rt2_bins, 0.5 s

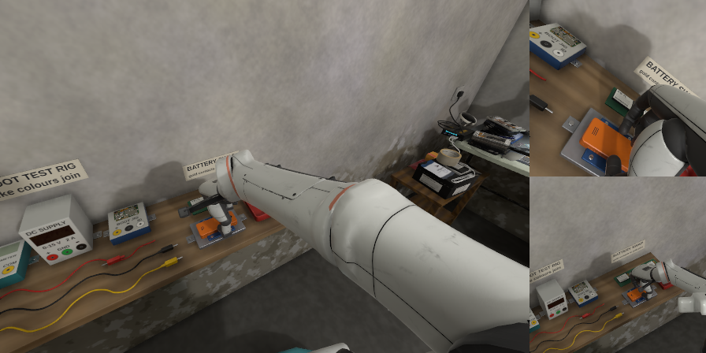R 502 162 21, 1 1 -100, 96 29 1, 22, tips 24 38 156, 23 100 157, 9 62 97, -14 57 86, -30 57 78. Camera 25 137 548, 77 -18 -61, -23 -97 0

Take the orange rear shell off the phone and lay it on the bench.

0 128 128 147 129 129 128 243 128 128 128 128 128 128 128 129 123 127 130 124 127 130 124
